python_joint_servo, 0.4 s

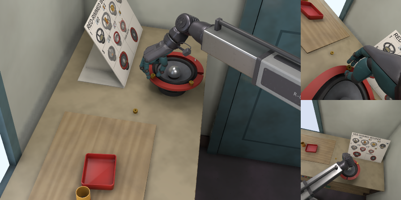R joints 27 84 196 33 -67 -65, 732 -239 117, -2 1 -100, 87 50 -2, 22, tips 15 29 122, 24 66 123, 6 67 123, -8 32 78, -18 32 70. Torso joints 703. Base. Camera 383 818 1059, 23 -68 -70, -92 -37 7
arm.servo_j([0.476, 1.475, 0.196, 0.574, -1.176, -1.138])
arm.gripper.move(0.022)
arm.move_thumb(0.015, 0.029, 0.122)
arm.move_index(0.024, 0.066, 0.123)
arm.move_middle(0.006, 0.067, 0.123)
arm.move_ring(-0.008, 0.032, 0.078)
arm.move_little(-0.018, 0.032, 0.070)
torso.move(0.703)
base.move(0.000, 0.000, 0.000)

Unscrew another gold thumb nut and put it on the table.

arm.servo_j([0.358, 1.466, 0.137, 0.003, -0.833, -0.022])
arm.gripper.move(0.023)
arm.move_middle(0.006, 0.066, 0.123)
arm.move_ring(-0.008, 0.031, 0.077)
